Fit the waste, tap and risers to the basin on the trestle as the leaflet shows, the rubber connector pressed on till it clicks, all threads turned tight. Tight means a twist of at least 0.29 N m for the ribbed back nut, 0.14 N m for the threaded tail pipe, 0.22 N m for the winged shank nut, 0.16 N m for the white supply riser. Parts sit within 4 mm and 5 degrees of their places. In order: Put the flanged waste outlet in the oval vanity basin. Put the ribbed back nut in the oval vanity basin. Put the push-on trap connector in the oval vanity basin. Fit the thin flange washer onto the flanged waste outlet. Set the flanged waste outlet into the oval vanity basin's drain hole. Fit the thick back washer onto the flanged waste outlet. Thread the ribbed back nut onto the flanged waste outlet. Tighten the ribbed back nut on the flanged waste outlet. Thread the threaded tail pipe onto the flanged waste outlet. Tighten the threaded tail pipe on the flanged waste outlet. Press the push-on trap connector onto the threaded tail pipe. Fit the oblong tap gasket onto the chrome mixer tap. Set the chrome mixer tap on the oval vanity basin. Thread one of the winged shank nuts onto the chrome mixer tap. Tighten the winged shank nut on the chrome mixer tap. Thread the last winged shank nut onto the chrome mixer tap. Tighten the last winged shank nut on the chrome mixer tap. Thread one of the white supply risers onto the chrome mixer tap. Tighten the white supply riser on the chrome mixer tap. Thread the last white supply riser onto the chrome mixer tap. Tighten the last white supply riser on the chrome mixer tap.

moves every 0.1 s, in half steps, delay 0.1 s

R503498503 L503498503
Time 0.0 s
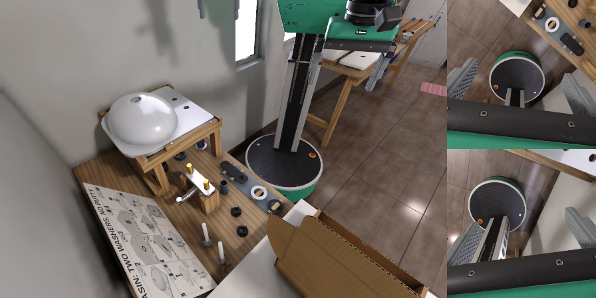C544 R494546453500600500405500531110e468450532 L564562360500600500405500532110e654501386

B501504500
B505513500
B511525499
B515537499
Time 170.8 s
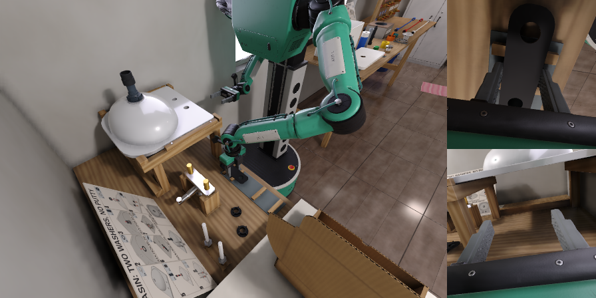C544 R482651497430486430429500570076e560614608 L503686398500600500574500568047e578587369

L496460499e502476491
L490428493e504460484
L468416479500502500500
L445416463499502499500
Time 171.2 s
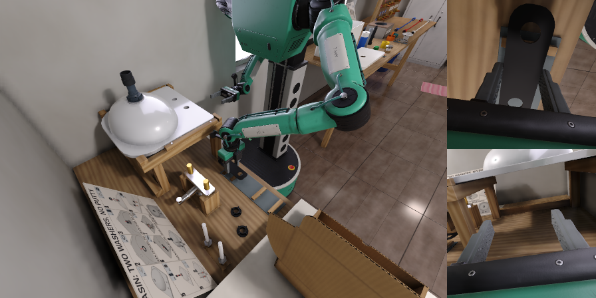C544 R482651497430486430429500570076e560614608 L501676397500600500574500568047e579582367

L439414455499502499500
L441414454499504499500
L443414450
L442420444e467462497
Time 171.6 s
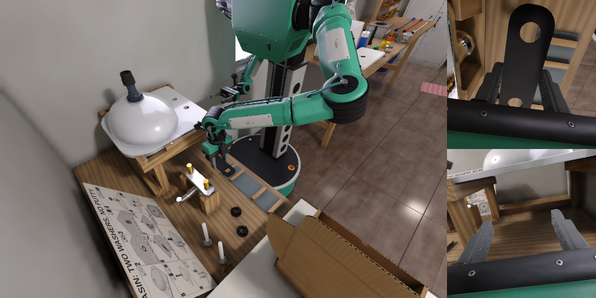C544 R482651497430486430429500570076e560614608 L488657386501600499575500566047e573574365

L438436438501498501500e462466500
L438454435
L448484444499498501500
L463508461499498501500
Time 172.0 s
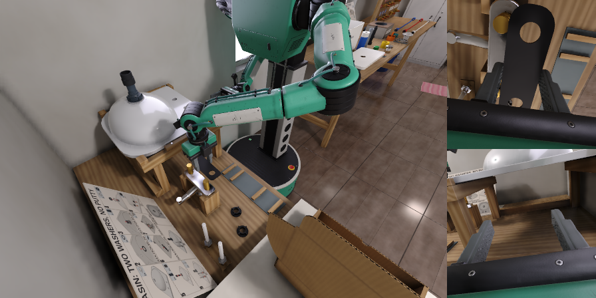C544 R482651497430486430429500570076e560614608 L474645372501600500575499566047e565567365

L482512481499498501500
hold
hold
hold
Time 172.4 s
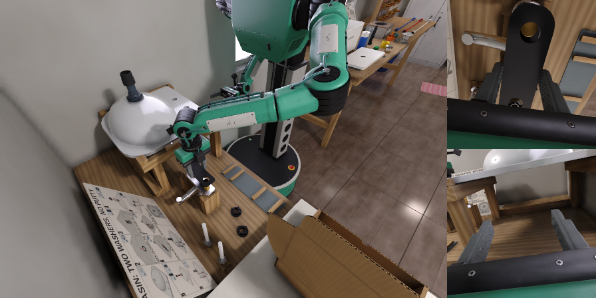C544 R482651497430486430429500570076e560614608 L471647368500600500574500567047e560568366

L497504503
L493508505
L495508506
L499508504
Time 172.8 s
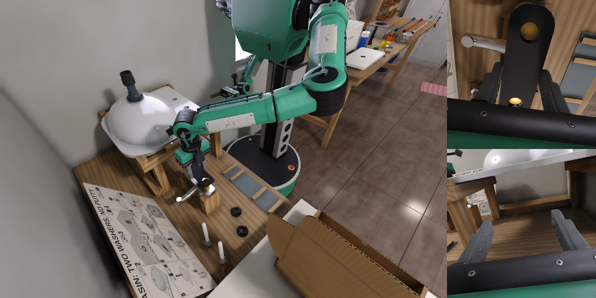C544 R482651497430486430429500570076e560614608 L470648368500600500574500567047e560569367

L500508503
L501506501
L500508503
L500510503
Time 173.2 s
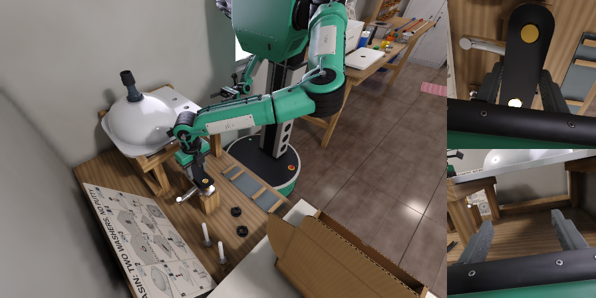C544 R482651497430486430429500570076e560614608 L470650369500600500574500567047e559570367

hold
L500500503
hold
hold
L501512501
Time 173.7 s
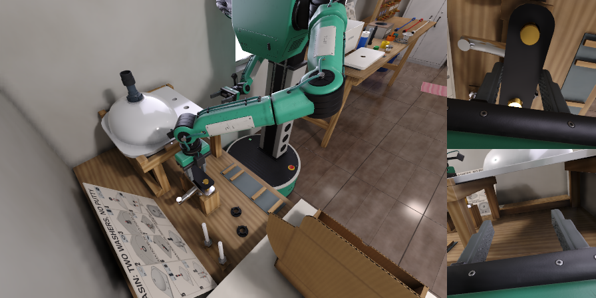C544 R482651497430486430429500570076e560614608 L470652369500600500574500567047e559571367

L501528501
L500534503
L499530501
L500516503
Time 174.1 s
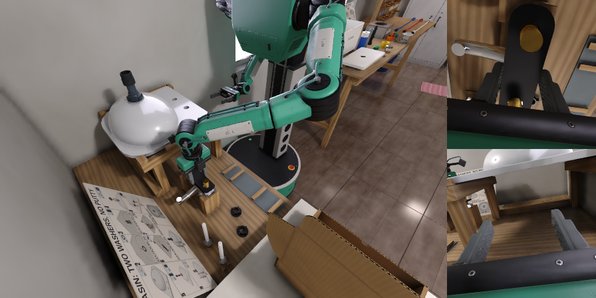C544 R482651497430486430429500570076e560614608 L470658369500600500574500567047e558574368

hold
L501498501
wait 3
L500498503500500500515
hold
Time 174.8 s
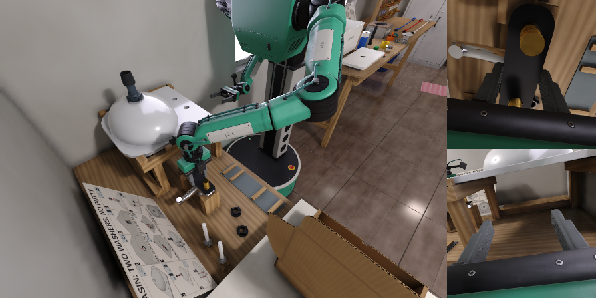C544 R482651497430486430429500570076e560614608 L470659369500600500574500567047e558575369

hold
L501498501
L501502501
L501508501e496498502
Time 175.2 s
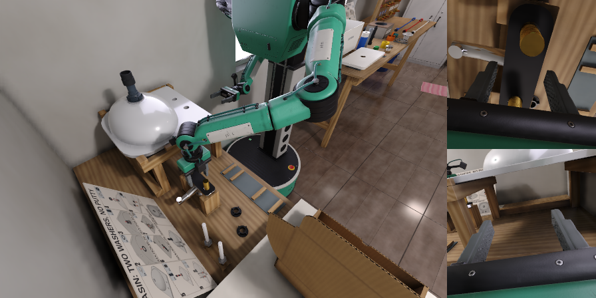C544 R482651497430486430429500570076e560614608 L470660369500600500574500567062e558575369

L501512501
L500512503
L500508503
hold
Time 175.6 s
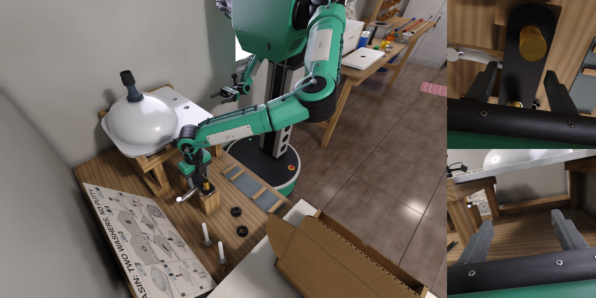C544 R482651497430486430429500570076e560614608 L470663369500600500574500567062e557576369

hold
hold
L500498503500500500468
hold
hold
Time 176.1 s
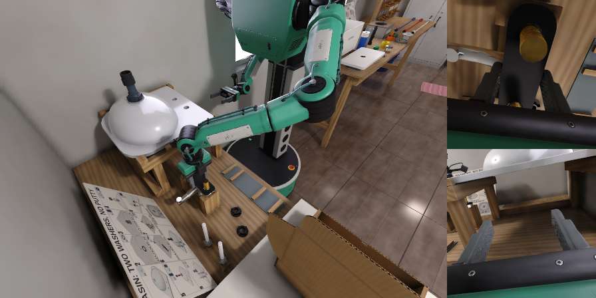C544 R482651497430486430429500570076e560614608 L470663369500600500574500567048e557576369

hold
L501478501
L501440501
L499402501
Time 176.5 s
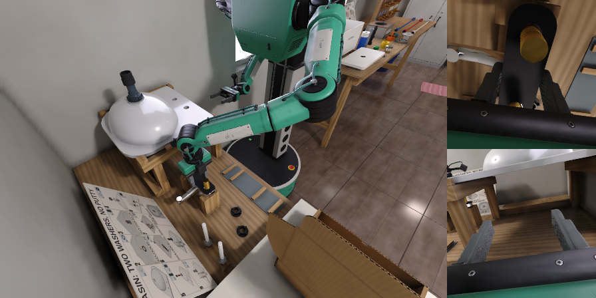C544 R482651497430486430429500570076e560614608 L470660368501600500574499567048e557575369

L500384506e513446482
L507384525e515446484
L518398552500502500500e521454486
L526410573499502499500e518458489
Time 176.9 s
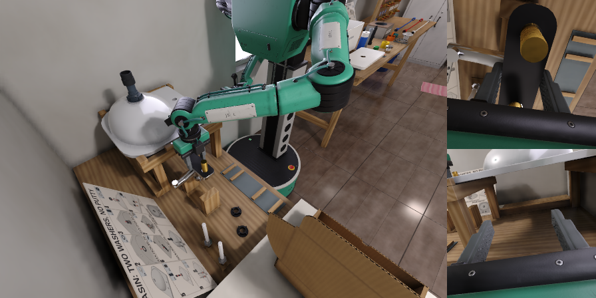C544 R482651497430486430429500570076e560614608 L471637372500600500574500567048e561565365

L528418582499502499500
L528424588499502499500
L529426592499502499500
L530432595499502499500
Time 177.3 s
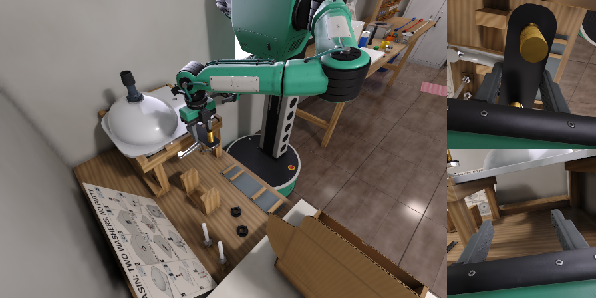C544 R482651497430486430429500570076e560614608 L477620390501600498575500566048e565557364

L530438598499502499500e485470502
L528448602
L526458608499502499500
L525470612
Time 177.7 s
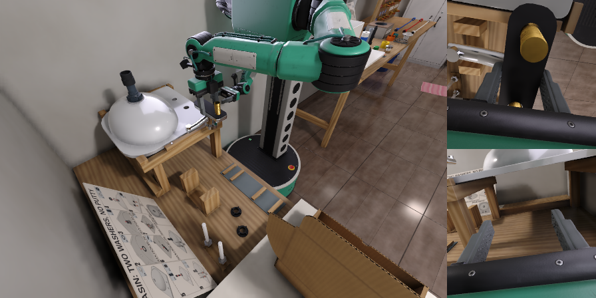C544 R482651497430486430429500570076e560614608 L483608412502600497576500565048e562551364

L522482615
L521494617e435500524
L519504615e430506528
L516514615503500500500e424512536
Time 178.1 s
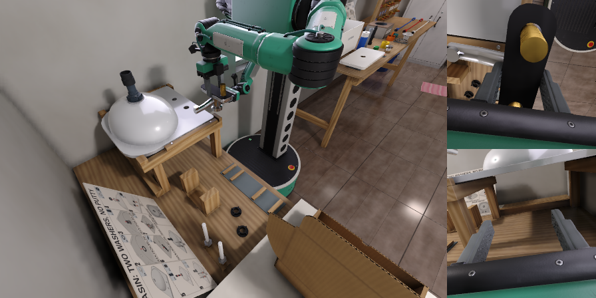C544 R482651497430486430429500570076e560614608 L488606436502600497576501565048e550550368

Re500500500 L513522615
L509528614501498501500
L503528612
L495536609
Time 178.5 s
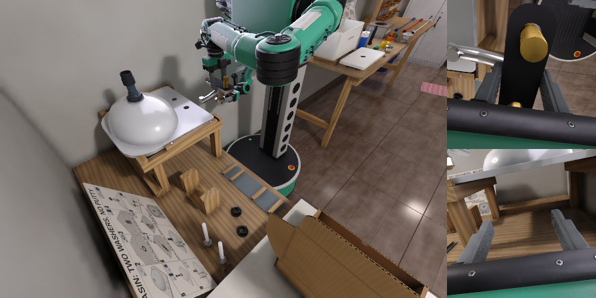C544 R482651497430486430429500570076e560613608 L490612462501600498576500566048e531553378

L480538604501498501500
L466548591
L449558573503498503500
L446572553
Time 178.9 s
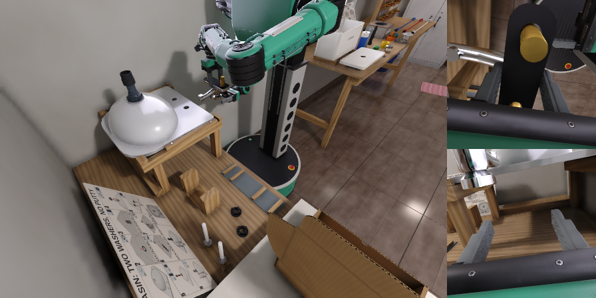C544 R482651497430486430429500570076e560614608 L484623483501600499575500566048e514562394

L457586532
L474586517
L488574508500498503500
L497548503
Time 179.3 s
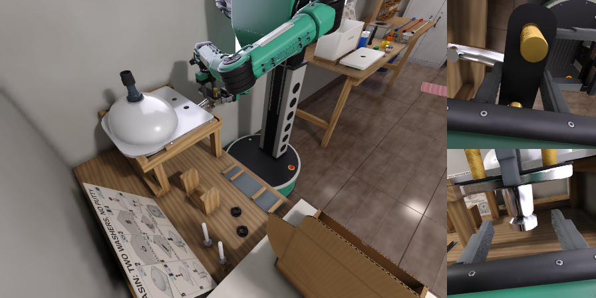C544 R482651497430486430429500570076e560614608 L475642490501600500574500567048e508573404

L501520499
hold
hold
hold
hold
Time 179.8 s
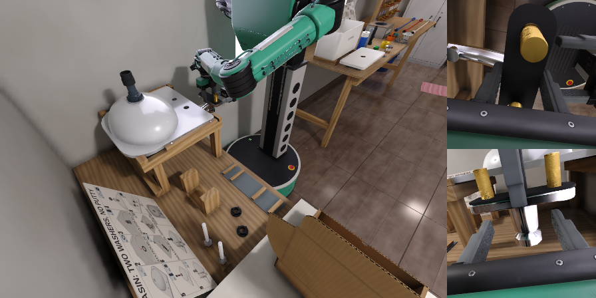C544 R482651497430486430429500570076e560614608 L475647490500600500574500567048e509578405

hold
L506496497
hold
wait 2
R488500486
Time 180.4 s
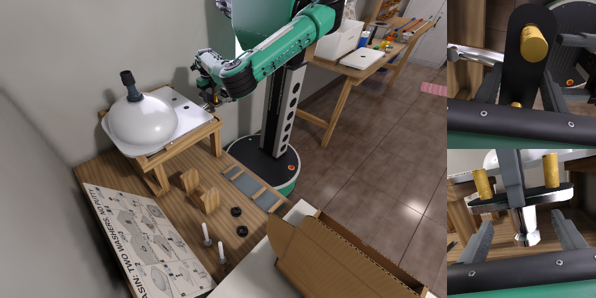C544 R482651497430486430429500570076e560614608 L475647490500600500574500567048e509578405

R473502473
R465502465
R465502465
R469502469
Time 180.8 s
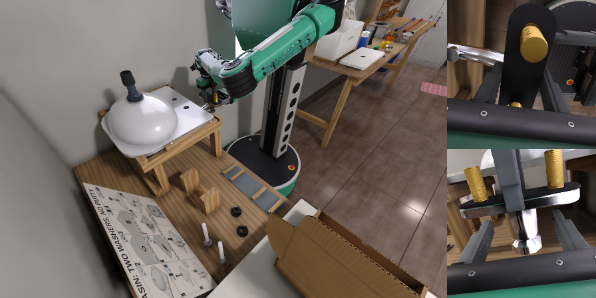C544 R477652492430486430429500570076e558619604 L475647490500600500574500567048e509578405

R476500476
R488498486
hold
hold
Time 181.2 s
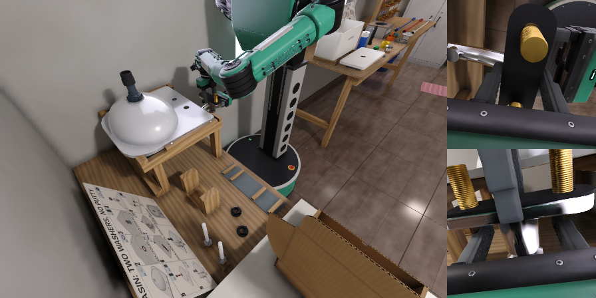C544 R471652486430486430429500570076e555623599 L475647490500600500574500567048e509578405

hold
R503500500500500500460
R503500500500500500460
R501498501500500500460
R501498501500500500472
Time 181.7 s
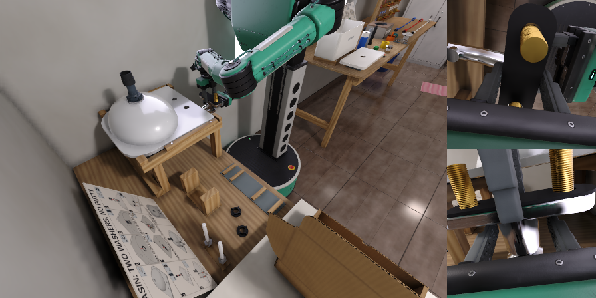C544 R471652486430486430429500570053e555623599 L475647490500600500574500567048e509578405

hold
hold
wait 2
L503498497499500499518
hold
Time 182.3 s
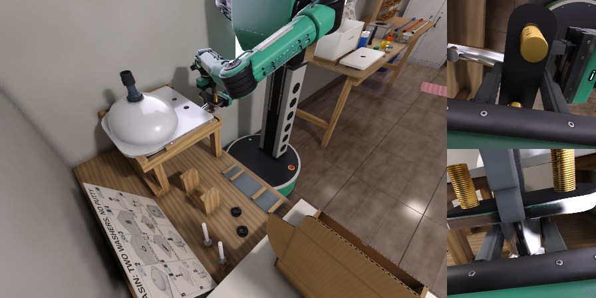C544 R471652486430486429429500570044e555623599 L475647490500600500574500567049e509578405

L503498500
hold
L503480500
L503444500500498500500
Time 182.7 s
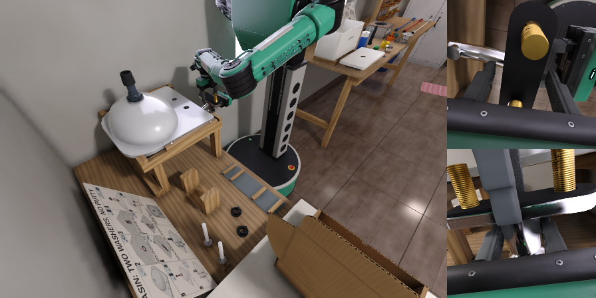C544 R471652487430487430429500570044e555623599 L475647490500600500574500567066e509577405

L500414500500490500500e491456492
L497398497500480500500e491444489
R491502489 L487404488500460500500
R469512472 L468424470500434500500
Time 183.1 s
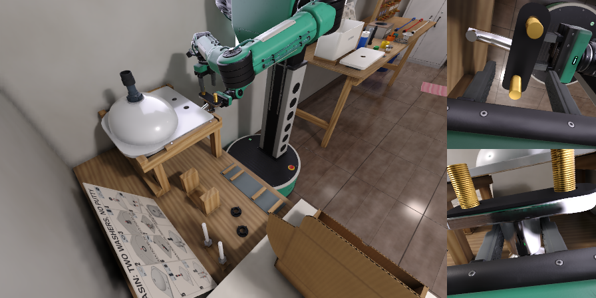C544 R471652486430487430429500570044e555623599 L474627489500600500565500576066e508568403

R450516457 L445448450500420500500
R441516446 L431470434500422500500
R438512443 L422484428500426500500
R437502445 L422490428500430500500
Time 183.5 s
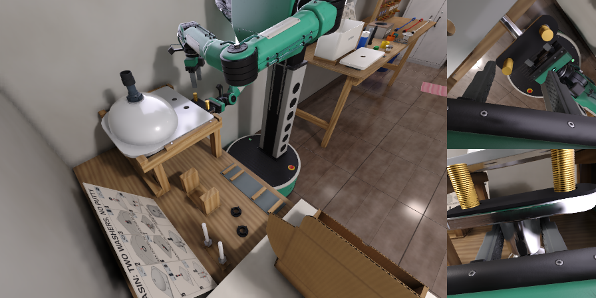C544 R459656476430486430429500570044e548632590 L461617477500600500513500599066e510564399

R437498445 L423494430499436501500
R440498445 L426496432499440501500e499490499
R445496450 L434496439499446501500
R454494458 L445498450499456501500
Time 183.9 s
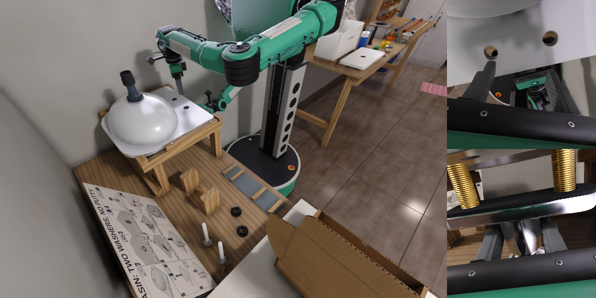C544 R445657463430486430429500570044e538640577 L444616461501600500464500593066e511563397

R471496473 L465498468499470501500
R490496491 L487498488
hold
R504494501
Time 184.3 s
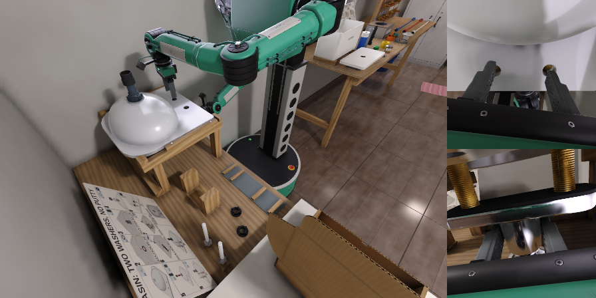C544 R439657458430486429429500570044e533644570 L437616455500600500447500585066e510563398

L503498500
hold
hold
R500494500
